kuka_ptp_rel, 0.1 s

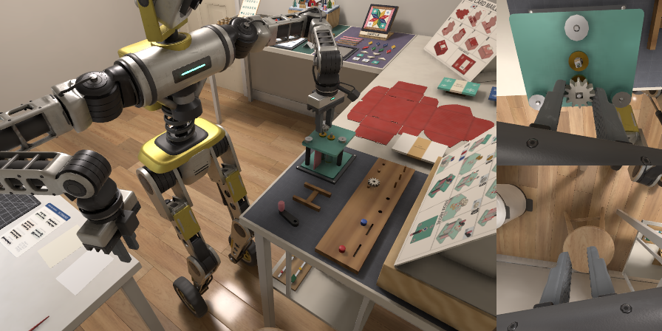R joints 70 92 -69 130 -89 90 8, 301 -358 194, 0 0 -100, -50 87 0, 20. L joints 51 83 -60 132 -99 87 -141, 307 314 143, 0 0 -100, -15 -99 0, 33. Torso joints 445. Base. Camera 763 -420 715, -57 50 -65, 71 70 -8

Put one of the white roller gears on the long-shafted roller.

L: PTP_REL {A1 -0.38, A2 -0.12, A3 -0.27, A4 -0.14, A5 -0.51, A6 -0.42, A7 0.01}
L: GRIP(0.3)
